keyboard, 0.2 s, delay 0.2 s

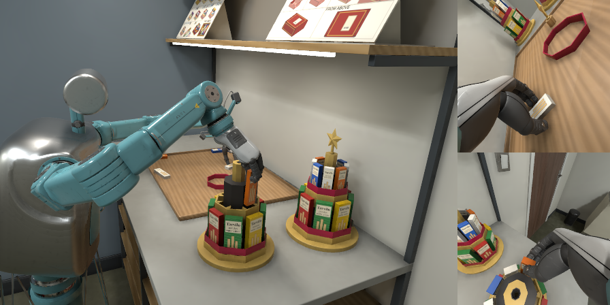R 69 313 777, 25 86 45, 60 23 -77, 10, tips 15 33 124, 21 57 125, 4 59 125. L 35 547 1448, 14 98 13, -70 0 71, 43, tips 15 -18 124, 21 -75 125, 4 -75 125. Base. Camera 568, 1 32 95, 100 -3 0

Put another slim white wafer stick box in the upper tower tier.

R> f6 w1 x10 L> x10
